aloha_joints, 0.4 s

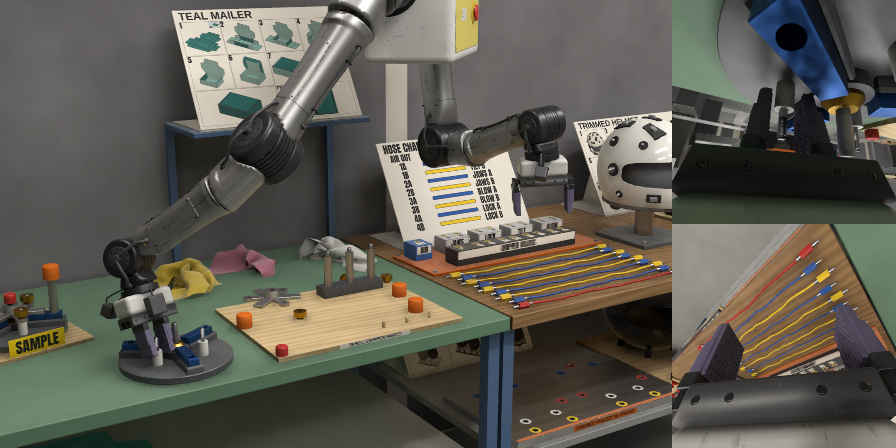R joints -3 -2 -139 106 3 -110 35, -253 0 222, -4 -4 -100, 96 26 -5, 94. L joints 23 37 -40 44 42 -76 -28, 372 529 47, -36 19 -91, -46 -89 0, 25. Torso joints 604. Base. Camera -420 1914 672, 30 -92 -25, -95 -30 -2
[0.393, 0.651, -0.690, 0.771, 0.735, -1.327, -0.486, 0.27, -0.060, -0.038, -2.432, 1.854, 0.053, -1.918, 0.618, 1.00, 0.604, 0.000, 0.000, 0.000]

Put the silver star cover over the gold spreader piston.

[0.333, 0.751, -0.660, 1.017, 0.763, -1.452, -0.402, 0.27, -0.060, -0.038, -2.432, 1.854, 0.053, -1.918, 0.618, 1.00, 0.604, 0.000, 0.000, 0.000]
